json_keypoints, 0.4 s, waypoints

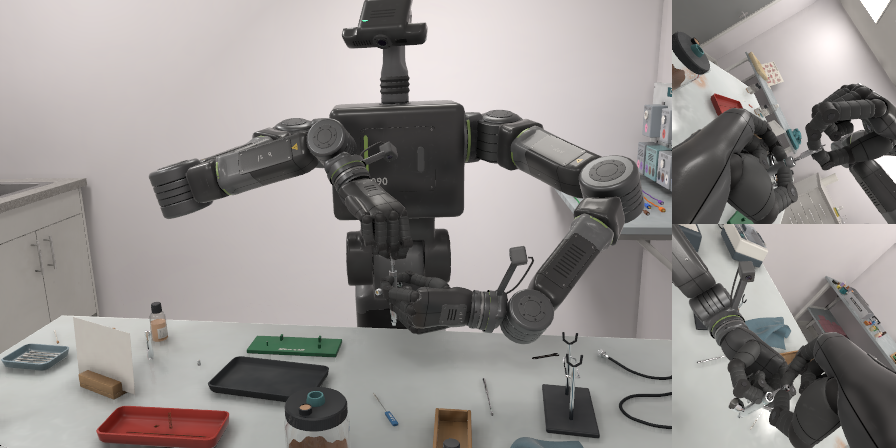R 448 -34 206, 10 10 -99, 82 56 14, 0, tips 18 36 106, 19 53 108, 6 45 63, -11 43 56, -22 41 51. L 436 -40 176, -65 -73 21, -75 67 2, 0, tips 17 -36 106, 19 -55 108, 7 -45 62, -11 -43 55, -23 -42 51. Base. Camera 1377 -72 502, -97 -5 -24, -4 100 -4
{"right": {"points": [436.5, -46.0, 324.7, 440.2, -39.2, 204.5, 456.5, -27.9, 207.3], "thumb": [18.4, 35.7, 106.2], "index": [18.9, 53.3, 107.5], "middle": [6.4, 44.8, 62.8], "ring": [-10.5, 43.3, 56.2], "little": [-22.1, 41.5, 50.6]}, "left": {"points": [514.1, 47.8, 150.2, 429.0, -33.3, 176.1, 443.9, -46.7, 175.7], "thumb": [17.2, -35.9, 105.9], "index": [18.9, -55.4, 107.7], "middle": [6.6, -45.4, 62.4], "ring": [-10.6, -43.3, 55.3], "little": [-22.5, -42.4, 50.9]}, "base": [0.0, 0.0, 0.000]}

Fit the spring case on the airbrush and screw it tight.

{"right": {"points": [436.8, -45.8, 326.8, 440.5, -39.0, 206.6, 456.8, -27.8, 209.4], "thumb": [19.3, 40.0, 105.0], "index": [20.2, 49.1, 105.7], "ring": [-10.7, 43.4, 56.0], "little": [-21.7, 41.5, 50.5]}, "left": {"points": [514.0, 47.7, 151.1, 428.9, -33.4, 176.8, 443.8, -46.7, 176.4], "thumb": [19.9, -54.9, 94.8], "index": [23.9, -34.9, 89.8], "middle": [6.6, -45.4, 61.9], "ring": [-10.8, -43.5, 54.9], "little": [-21.6, -42.1, 50.2]}}
